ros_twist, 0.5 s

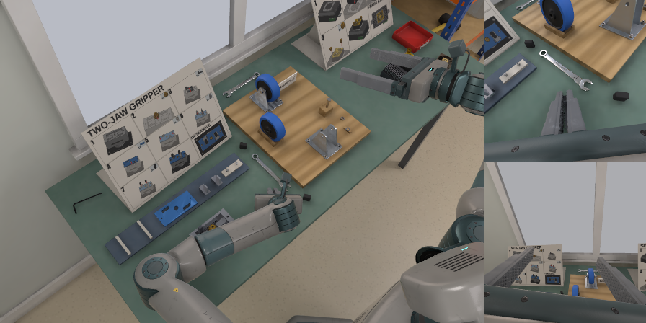R 500 -342 515, 94 17 -30, 10 -97 -24, 128. L 545 -172 33, 49 -43 -76, -66 -75 0, 7. Base. Camera 173 350 1212, 37 -38 -85, -66 -75 4

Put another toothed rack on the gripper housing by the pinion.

right_twist: {linear: {x: 0.000, y: 0.001, z: 0.000}, angular: {x: 0.00, y: 0.00, z: 0.00}}
right_gripper: {position: 0.128}
left_twist: {linear: {x: -0.054, y: 0.120, z: 0.116}, angular: {x: -0.01, y: 0.00, z: -0.55}}
left_gripper: {position: 0.000}
cmd_vel: {linear: {x: 0.000, y: 0.000}, angular: {z: 0.000}}
